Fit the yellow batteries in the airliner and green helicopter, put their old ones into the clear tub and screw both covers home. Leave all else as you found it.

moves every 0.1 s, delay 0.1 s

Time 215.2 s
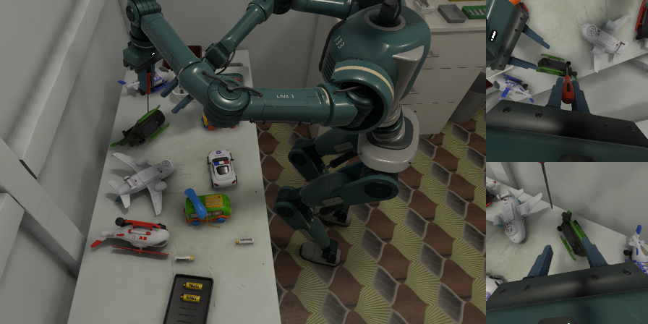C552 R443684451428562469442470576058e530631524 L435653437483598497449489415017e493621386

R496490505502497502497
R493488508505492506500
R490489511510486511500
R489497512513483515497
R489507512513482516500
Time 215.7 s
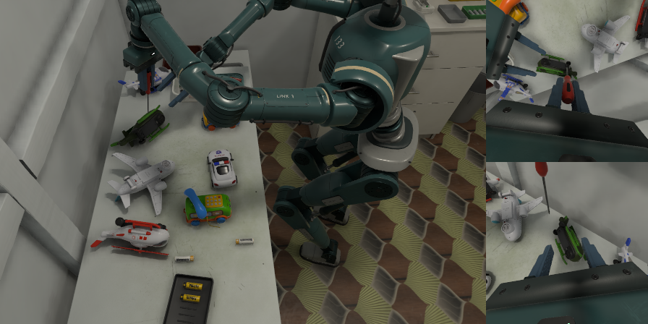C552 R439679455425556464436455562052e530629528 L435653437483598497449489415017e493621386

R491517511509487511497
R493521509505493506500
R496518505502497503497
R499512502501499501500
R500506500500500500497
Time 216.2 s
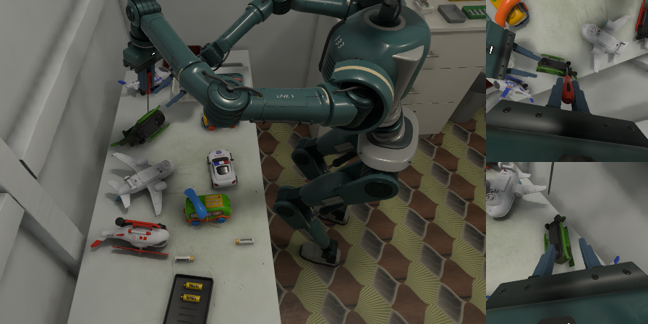C552 R435687459424549457435438545046e531636530 L435653437483598497449489415017e493621386

hold
R500500500500500500497
hold
R500500500500500500497
hold
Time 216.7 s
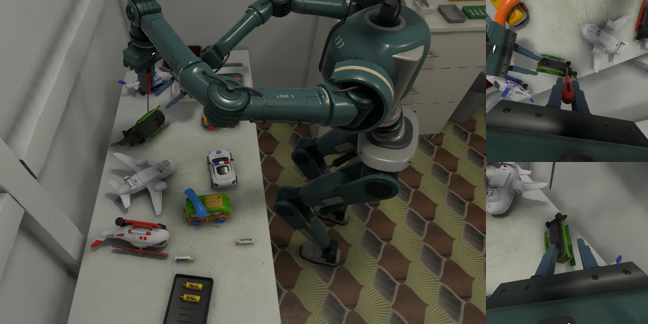C552 R435689459424549457435438544040e531637530 L435653437483598497449489415017e493621386

R500500500500501500497
R499501499500500500481
R495505498
R491510497499499500500
R489515497
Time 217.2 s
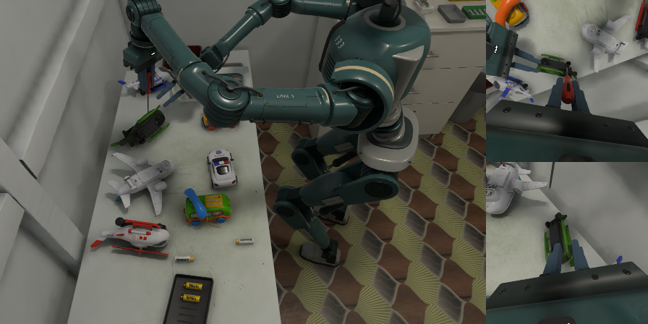C552 R434691458424549457435438544018e530638527 L435653437483598497449489415017e493621386

R489514498499499501500
R492510499
R495505501
R497502501
hold
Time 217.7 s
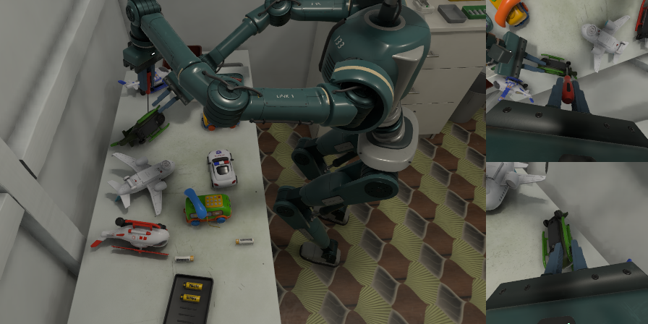C552 R430696458425548455435439544018e529640521 L435653437483598497449489415017e493621386

hold
R500500500500500500482
hold
hold
hold
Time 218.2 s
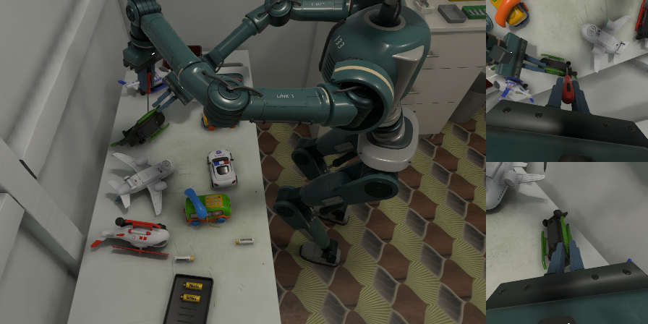C552 R429697458425548455435439544007e529640520 L435653437483598497449489415017e493621386

hold
hold
R501498500499501500500
R501497500498501499500
R502496500494503496500e501491501
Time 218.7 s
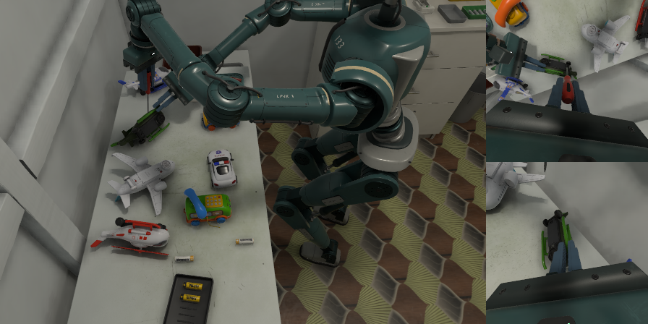C552 R430696458424548456435440546006e529640521 L435653437483598497449489415017e493621386

R505495499489506492500e500493504
R507496499483509488500e501499509
R508497500480511486500e502500511
R509498499479512486500e502502511
R510500499478512485500e502505512
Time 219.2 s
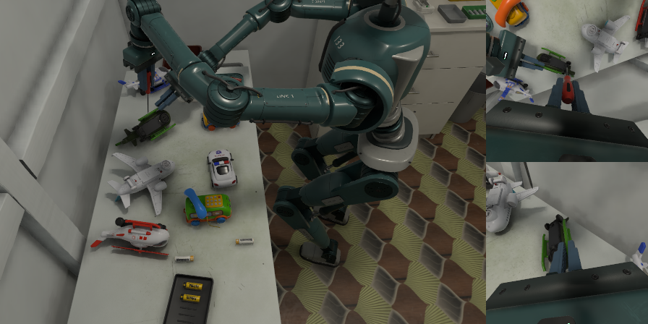C552 R433694458427551454434469569006e530639525 L435653438483598497449489415017e493621386

R510501499478511485500
R510502499478511485500
R511502498478512484500
R511503497479511484500
R510503498480510486500
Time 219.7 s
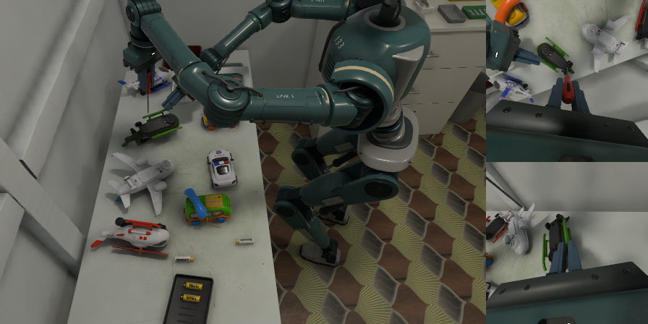C552 R438695457431552449449515584006e531643531 L435653437483598497449489415017e493621386

R510502498482510487500
R508502498486508490500
R505501498491505494500
R502501499496502497500
hold
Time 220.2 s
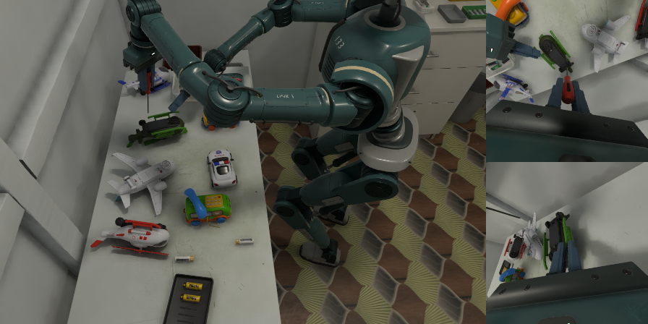C552 R443696456434551445470549582006e533650535 L435653437483598497449489415017e493621386

R500500500
hold
hold
R500500500
R500501500
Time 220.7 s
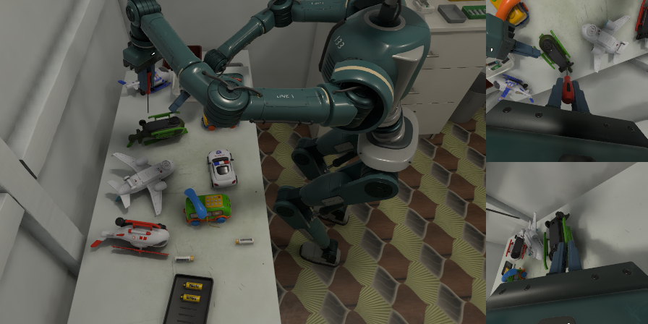C552 R443696456434551445470549582006e533650535 L435653437483598497449489415017e493621386

R500502500
R500503500
R500503500
R500503500e500500499
R500500500
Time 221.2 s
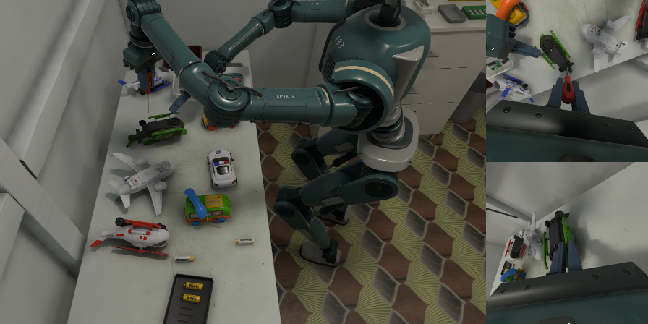C552 R443697456434551445470550581006e533650535 L435653437483598497449489415017e493621386

hold
hold
hold
hold
hold
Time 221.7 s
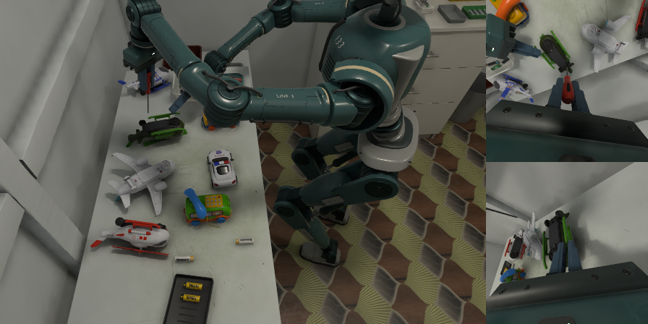C552 R443697456434551445470549582006e533650535 L435653437483598497449489415017e493621386

hold
hold
R500500500499500500500
R501501500
hold
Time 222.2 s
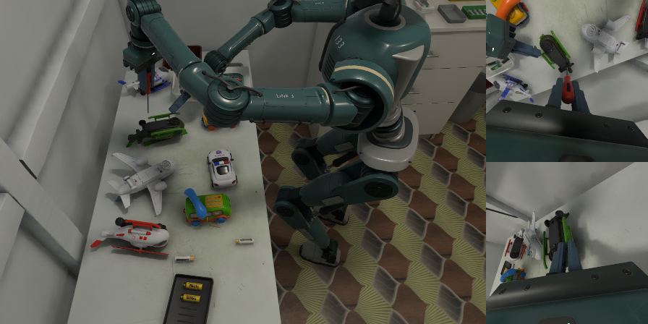C552 R443697456434551445470550581006e533650535 L435653437483598497449489415017e493621386

hold
hold
R500501499
R499502499501500500514
R499503498501500500504
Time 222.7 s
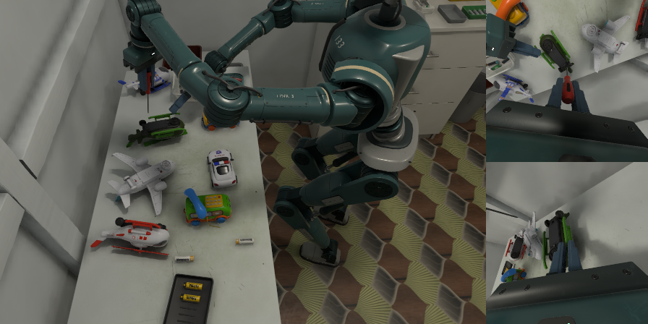C552 R443697456434551444470550581006e533650535 L435653437483598497449489415017e493621386

R499504498
R499503499
R499503499
hold
R500501499
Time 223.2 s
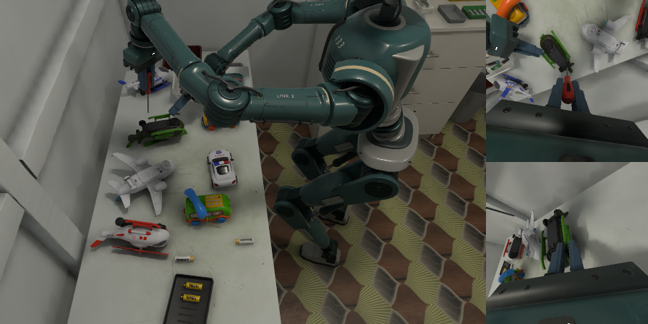C552 R442699455434551445470550582010e533651533 L435653437483598497449489415017e493621386

R500501499
hold
hold
R500500500500500500490
hold
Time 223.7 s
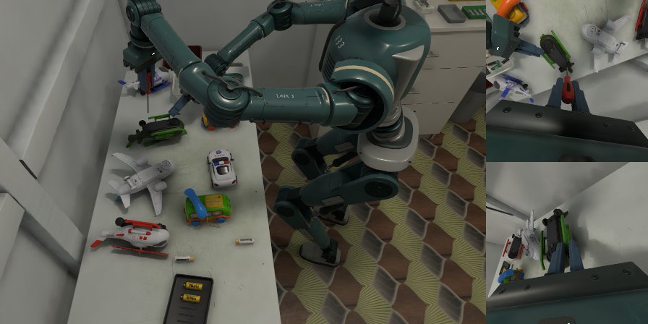C552 R442699454434551445470550582010e533652533 L435653437483598497449489415017e493621386

hold
hold
hold
hold
hold
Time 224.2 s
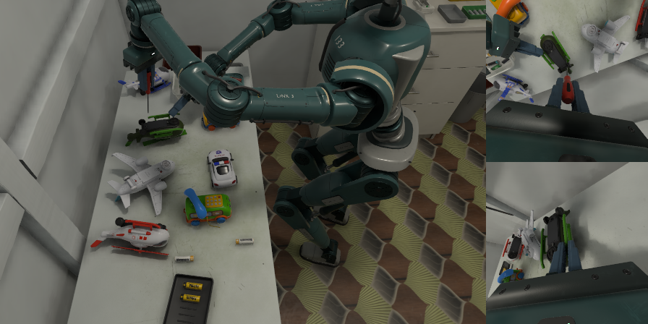C552 R442699454434551445470549582006e533652533 L435653437483598497449489415017e493621386

hold
hold
hold
L502501504501496500500
L505502508502489499500
